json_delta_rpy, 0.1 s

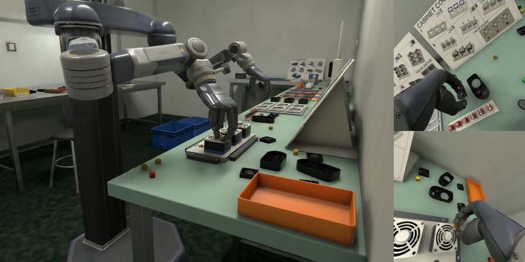R 509 -141 69, 0 0 -100, 91 -42 0, 9, tips 8 35 123, 25 56 124, 7 62 126, -10 41 58, -22 41 53. L 452 407 99, 0 0 -100, -100 0 0, 23, tips 15 -28 124, 24 -66 126, 6 -66 126, -10 -40 66, -21 -39 59. Base. Camera 774 -791 267, -45 85 -26, 88 47 0

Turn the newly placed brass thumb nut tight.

{"right": {"position": {"x": 0.1, "y": -0.4, "z": -0.2}, "grip": 0.13}}
